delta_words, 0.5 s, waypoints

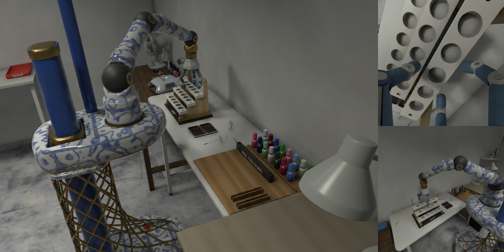R -37 630 1702, -4 100 -2, 94 5 33, 71, tips 0 -44 147, 37 22 147, -38 22 147. Base. Camera 778, -4 46 89, 100 9 0

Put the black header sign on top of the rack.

R left 10 up 84 near 49 tipright 1t500500500i500500500m501500500 B500500500
